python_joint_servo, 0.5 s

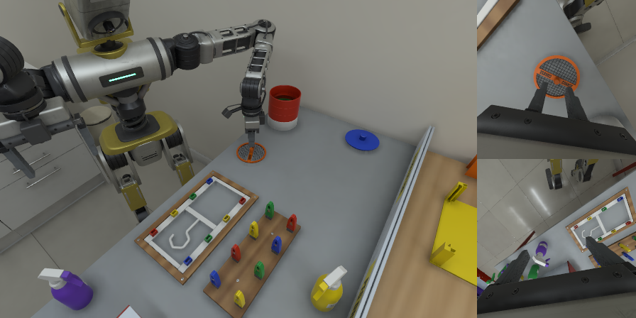R joints 131 49 -102 113 -58 97 -117, 356 -188 314, 0 0 -100, 0 100 0, 110. L joints 73 92 -89 136 78 -78 106, 271 335 66, 0 0 -100, -87 50 0, 35. Torso joints 438. Base. Camera 875 -64 675, -62 35 -70, 52 86 -3
right.servo_j([2.283, 0.856, -1.787, 1.970, -1.020, 1.697, -2.044])
right.gripper.move(0.110)
left.servo_j([1.266, 1.604, -1.558, 2.374, 1.363, -1.366, 1.843])
left.gripper.move(0.035)
torso.move(0.438)
base.move(0.000, 0.000, 0.000)

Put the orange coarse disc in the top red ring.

left.servo_j([1.234, 1.597, -1.581, 2.360, 1.323, -1.325, 1.844])
